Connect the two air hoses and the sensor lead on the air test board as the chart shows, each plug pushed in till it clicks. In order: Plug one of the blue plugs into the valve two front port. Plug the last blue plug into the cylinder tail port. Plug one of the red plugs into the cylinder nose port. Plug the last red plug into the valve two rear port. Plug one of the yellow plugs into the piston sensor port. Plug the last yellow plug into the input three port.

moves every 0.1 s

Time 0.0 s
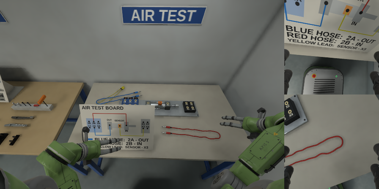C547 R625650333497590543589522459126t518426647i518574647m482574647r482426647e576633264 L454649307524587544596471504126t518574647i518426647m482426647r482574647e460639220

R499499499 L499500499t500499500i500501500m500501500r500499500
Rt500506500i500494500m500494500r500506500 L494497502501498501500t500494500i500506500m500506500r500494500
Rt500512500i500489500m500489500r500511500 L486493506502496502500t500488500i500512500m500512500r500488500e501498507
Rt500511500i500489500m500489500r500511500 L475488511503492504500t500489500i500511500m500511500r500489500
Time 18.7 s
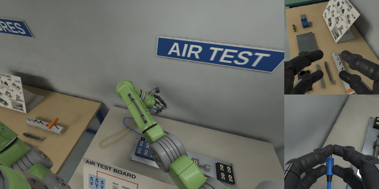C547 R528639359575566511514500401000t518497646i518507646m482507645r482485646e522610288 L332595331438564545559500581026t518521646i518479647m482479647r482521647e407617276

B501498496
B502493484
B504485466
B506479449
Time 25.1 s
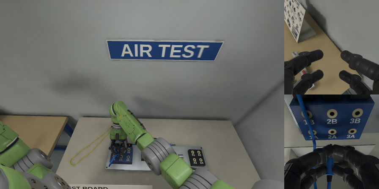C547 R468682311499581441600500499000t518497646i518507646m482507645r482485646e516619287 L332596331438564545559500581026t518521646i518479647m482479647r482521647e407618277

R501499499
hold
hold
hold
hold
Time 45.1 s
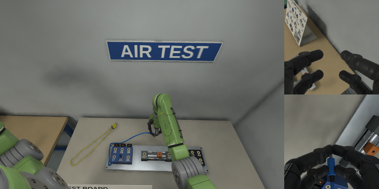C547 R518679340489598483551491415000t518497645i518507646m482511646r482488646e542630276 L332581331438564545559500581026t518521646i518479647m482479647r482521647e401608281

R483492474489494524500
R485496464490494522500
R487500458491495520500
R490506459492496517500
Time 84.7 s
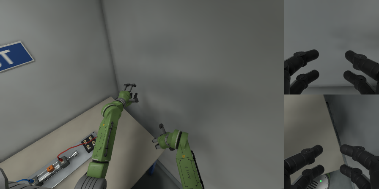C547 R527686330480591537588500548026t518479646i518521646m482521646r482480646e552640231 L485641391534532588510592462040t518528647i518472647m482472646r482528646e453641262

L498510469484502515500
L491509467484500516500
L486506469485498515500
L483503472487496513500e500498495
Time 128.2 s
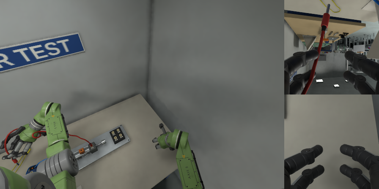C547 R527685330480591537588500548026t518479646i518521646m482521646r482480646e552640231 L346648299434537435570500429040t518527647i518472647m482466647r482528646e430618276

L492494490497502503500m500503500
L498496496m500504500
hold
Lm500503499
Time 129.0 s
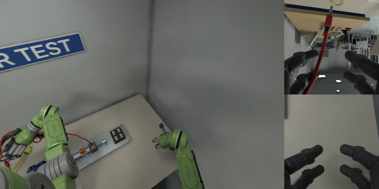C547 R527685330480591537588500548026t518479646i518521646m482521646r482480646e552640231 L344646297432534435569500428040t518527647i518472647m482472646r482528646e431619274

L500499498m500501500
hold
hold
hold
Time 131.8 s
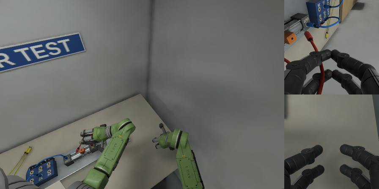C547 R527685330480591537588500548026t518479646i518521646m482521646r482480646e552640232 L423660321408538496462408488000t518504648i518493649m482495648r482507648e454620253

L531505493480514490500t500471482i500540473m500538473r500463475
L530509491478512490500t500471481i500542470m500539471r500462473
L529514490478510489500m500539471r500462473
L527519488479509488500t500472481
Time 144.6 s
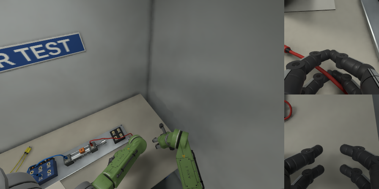C547 R527685330480591537588500548026t518479646i518521646m482521646r482480646e552640232 L455703295439574471457499590000t518502647i518493648m482497648r482506647e456625253

L499494500500501500500
L497487501500503500500
L495480503500505500500
L493475504499506501500
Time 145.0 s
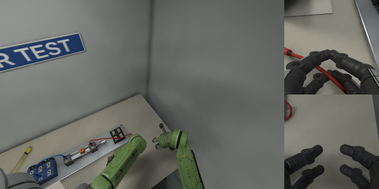C547 R527685330480591537588500548026t518479646i518521646m482521646r482480646e551640231 L454699295438574474461500592000t518502647i518493648m482497648r482506647e455623251

L492472505499506502500
Re500499500 L490471506499506502500e495494493
L486473507499505502500
L482477509499505501500
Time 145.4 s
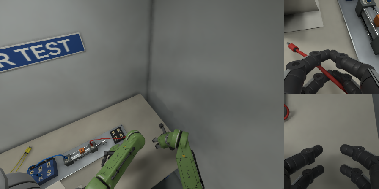C547 R527685330480591537588500548026t518479646i518521646m482521646r482480646e552640232 L450687298435573478468500595000t518502647i518493648m482497648r482506647e453620248

L478486512500504501500
L478495514500503501500
L488510513
L501522510500500501500
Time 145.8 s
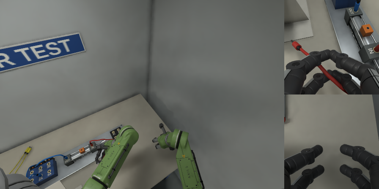C547 R527685330480590537588500548026t518479646i518521646m482521646r482480646e552640232 L442685304434572480472501596000t518502647i518493648m482497648r482506647e453623248

L510528507501498501500
L514528506501498500500
L516526505501497499500
L517525505501497498500
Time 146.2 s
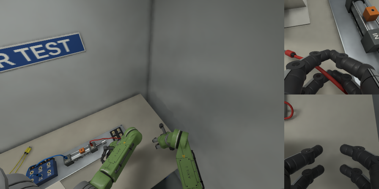C547 R527685330480591537588500548026t518479646i518521646m482521646r482480646e552640231 L447697307434572478469500595000t518502647i518493648m482497648r482506647e456627255

L516521505501496497500
L514517504501496497500
L511511503
L507507501501499498500
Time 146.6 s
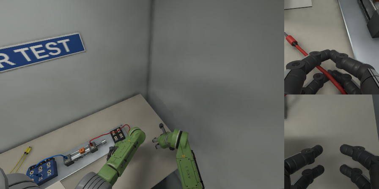C547 R527685330480591537588500548026t518479646i518521646m482521646r482480646e552640231 L453704309437573476464500593000t518502647i518493648m482497648r482506647e460628261

L503503500
L501500499501499499500
hold
hold
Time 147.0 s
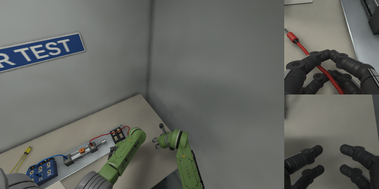C547 R527685330480591537588500548026t518479646i518521646m482521646r482480646e552640231 L454705309438574476463500593000t518502647i518493648m482497648r482506647e460628262

hold
hold
hold
hold
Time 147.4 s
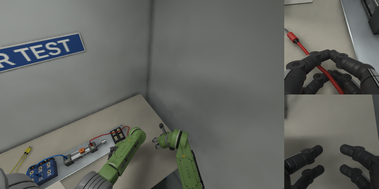C547 R527685330480591537588500548026t518479646i518521646m482521646r482480646e551640231 L454705309438575476463500593000t518502647i518493648m482497648r482506647e460628261

hold
hold
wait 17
L500501499t500473482i500541471m500537472r500463474
L501502500t500487490i500525483m500522484r500478485
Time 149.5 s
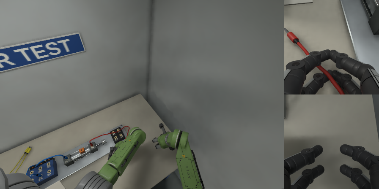C547 R527685330480591537588500548026t518479646i518521646m482521646r482480646e552640231 L454705309438575476463500593000t518502647i518493648m482497648r482506647e460628262

L502503499t500513498i500496496m500492497r500507497
L503503498t500529500i500476499m500472500r500525500
L505502498i500473501m500472501r500526502
L506502498t500518500
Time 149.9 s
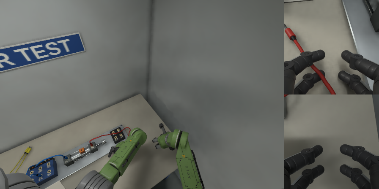C547 R527685330480591537588500548026t518479646i518521646m482521646r482480646e552640231 L455707309438574476463500593034t518527647i518476647m482476647r482524647e461629262

L506501498t500506500r500509500
L506501497t500502500
L506500498
L505500499
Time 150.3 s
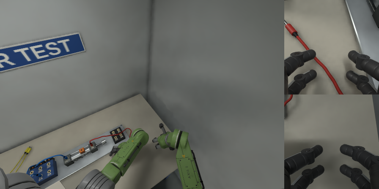C547 R527685330480591537588500548026t518479646i518521646m482521646r482480646e551640231 L458707308438574476463500593050t518533647i518467647m482467647r482533647e462629263

L504499499
L503499499
hold
L500500499
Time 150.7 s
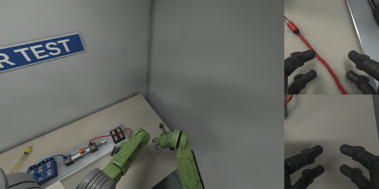C547 R527685330480591537588500548026t518479646i518521646m482521646r482480646e551640231 L459707308438575476463500593050t518533647i518467647m482467647r482533647e462628264

hold
hold
L500496499t500497500i500503500m500503500r500497500
L500491499t500491500i500509500m500509500r500492500
L500484499t500494500i500505500m500505500r500495500
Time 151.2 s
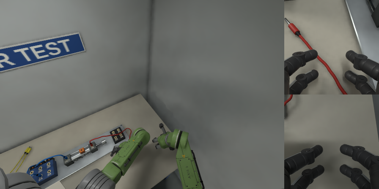C547 R527685330480591537588500548026t518479646i518521646m482521646r482480646e551640231 L459705308438575476463500593039t518527647i518472647m482472647r482529647e462628263

L500478500t500492498i500512497m500512497r500488497
L502466506503498499500t500498500i500503500m500502500r500498500
R500499500 L506458515506495497500t500496500i500504500m500504500r500496500
R500498506504501498500 L511457532513491494500t500496499i500506499m500506499r500494499
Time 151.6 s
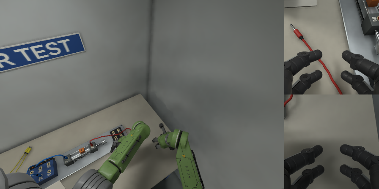C547 R527685331480590538588499548026t518479646i518521646m482521646r482480646e552640232 L461691313442578478459495591028t518522646i518478646m482478646r482523646e461622262

R500497513509502495500 L514461547520487491500t500485495i500521492m500521492r500479493
R499494521515503493500 L514462554523484489500t500501500i500500501m500500501r500501500
R496490527519503493500 L511461554524483489500t500504502r500506503
R490483529523501494500 L507458553524484489500
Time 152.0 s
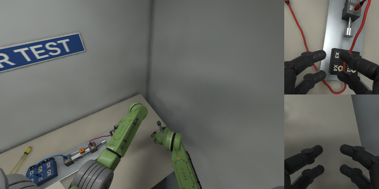C547 R526682341490581557589481542026t518479646i518521646m482521646r482479646e553641231 L467675336458591495438475574022t518520646i518482646m482482646r482519646e462617268

R484478528525499495500 L502455550524484489500
R476473524526497498500 L498452546525484488500i500498500
R470469520527495501500 L494449542525483488500
R464466515527493503500 L488447538524482488500
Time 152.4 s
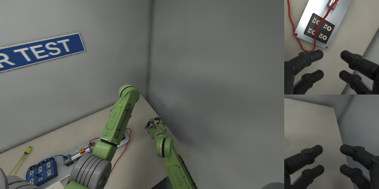C547 R516670352488556582586465536026t518479646i518521646m482521646r482479646e555642230 L466654356472594519418466545026t518521646i518479647m482480647r482521647e460612272

R459465510526491504500 L483446535524481487500
R454464504525488506500e503501500 L476446531523479487500e491496504
R450464498523485507500e503499500 L469447526522478487500e490498505
R448466492522483508500e502498501 L462451521521476486500e488501506
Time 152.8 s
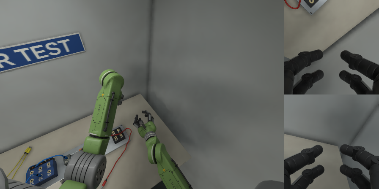C547 R496654353469524592583460538026t518479646i518521646m482521646r482479646e557643231 L455632369480589542403475507026t518521646i518479647m482480647r482521647e457610274

R446468487521481509500e501498502 L456455516519474485500e486499505
R445472480519479509500e500498502 L449463511516473484500e484496505
R446476476517478508500e500499502 L446472507513472484500e483498507
R452483475513479507500 L449483502509474486500e484500507
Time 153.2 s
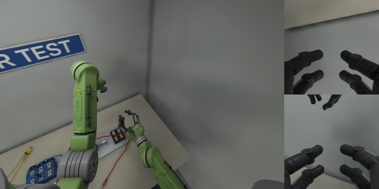C547 R473643345443496582575458551026t518479646i518521646m482521646r482479646e557643233 L434619374481583553406501466026t518521646i518479647m482480647r482521647e450610277

R459488476510481505500e495501508 L454491499506477488500
R463491477509481505500e494496509 L454495496504478488500
R461494472509479504500e491492511 L447495493505476486500
R456500466508475503500 L439496488505473485500
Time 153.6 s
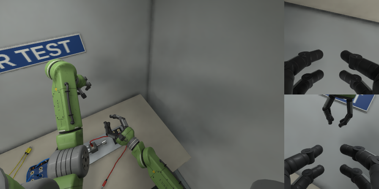C547 R456640334423483562562455565026t518479646i518521646m482521646r482479646e555643236 L413617372480583552425521437026t518521646i518479647m482479647r482521647e443608278

R456504463507473502500 L434493484506473485500
R459510463505472500500 L434492480507474486500e475499499
R464516462503472497500 L436491476508475487500e475503498
R469521463501472494500 L439490473508476488500
